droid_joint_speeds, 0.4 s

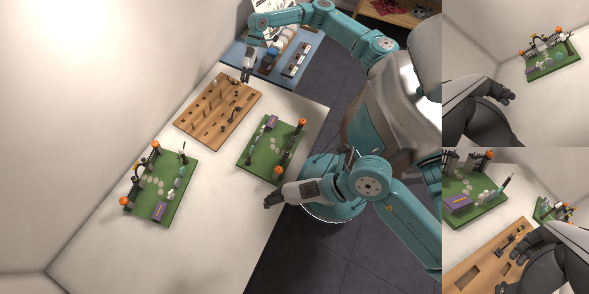R joints 97 68 -79 84 114 -69 -47, 551 -361 142, -1 0 -100, 50 86 0, 42, tips 15 19 125, 21 75 125, 4 75 125. L joints 136 55 -95 106 86 -83 51, 547 257 323, 0 0 -100, -100 0 0, 96, tips 15 12 123, 21 -106 124, 4 -106 125. Torso joints 206. Base. Camera 729 392 941, -2 -45 -89, -100 9 -2

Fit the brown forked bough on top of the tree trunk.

[-0.07, -0.24, -0.13, -0.83, 0.08, 0.16, -0.27, 0.57, 0.000, 0.000, 0.000, 0.000, 0.000, 0.000, 0.000, 0.000, 0.000, 0.00, 0.00, 0.00, 0.00, 0.00, 0.00, 0.00, 0.00, 0.000, 0.000, 0.000, 0.000, 0.000, 0.000, 0.000, 0.000, 0.000, 0.000, 0.000, 0.000, 0.000]
